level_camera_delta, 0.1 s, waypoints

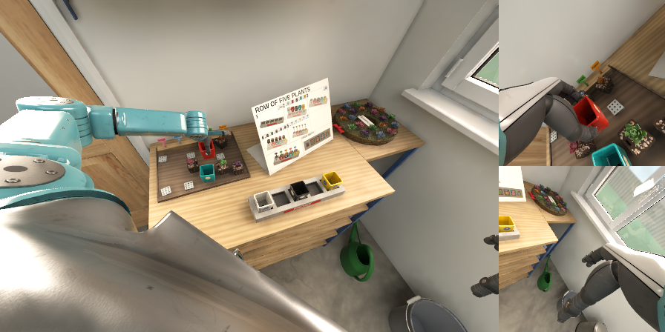R 429 362 61, 0 100 0, 77 0 64, 96, tips 15 -12 123, 21 106 124, 4 106 125. L -174 533 525, 0 100 0, 30 0 -95, 50, tips 16 -13 124, 21 -78 126, 4 -78 126. Base. Head 32 52. Camera 655, 0 78 62, 100 0 0

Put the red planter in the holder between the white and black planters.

R500500500500499500500t500500500i500500500 L578480450500501499486t501483498i500511499m500507499 B500500500 E496500
